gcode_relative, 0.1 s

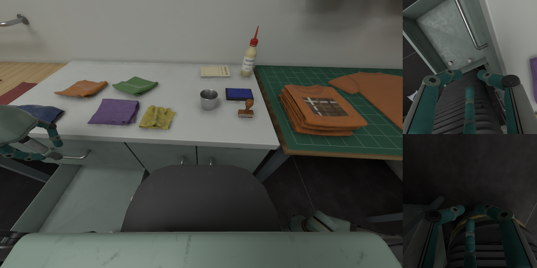R 132 -419 -21, 0 0 -100, -87 50 0, 24, tips 0 -20 147, 18 10 146, -17 10 147. L 291 416 441, 4 0 -100, 100 1 4, 34, tips 0 25 146, 21 -13 147, -21 -12 147. Base. Head 0 52. Camera 97 -1 763, 62 0 -79, 0 -100 0

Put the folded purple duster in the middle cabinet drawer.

T1 G91 G1 X0.0 Y0.0 Z0.0 A0.0 B0.0 C0.0 S24.1
T2 G91 G1 X9.9 Y-9.4 Z10.3 A0.2 B0.6 C-0.4 S34.2
